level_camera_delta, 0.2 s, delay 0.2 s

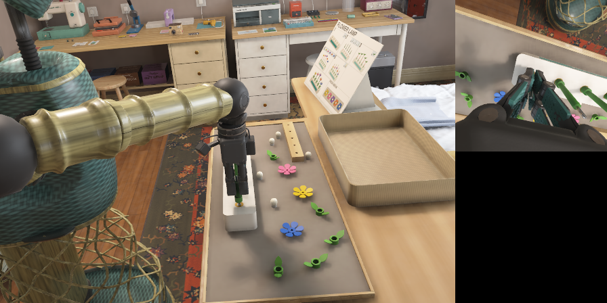R -27 561 826, 0 100 0, 0 0 100, 3. Base. Camera 673, -4 49 87, 100 9 0

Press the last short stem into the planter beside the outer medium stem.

R500521500500500500497 B500500500
